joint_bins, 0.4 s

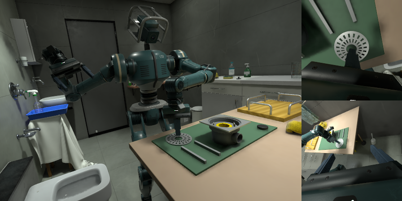R joints -25 61 67 118 -70 90 -4, 341 -415 304, 59 51 -62, 42 -86 -30, 110. L joints 74 2 -86 71 -106 88 41, 479 -47 42, 0 1 -100, -46 -89 -1, 0. Torso joints 411. Base. Camera 1016 -328 322, -93 30 -20, 32 94 -10

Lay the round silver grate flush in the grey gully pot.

128 128 128 128 128 128 128 255 122 128 124 124 124 121 126 39 128 128 128 128
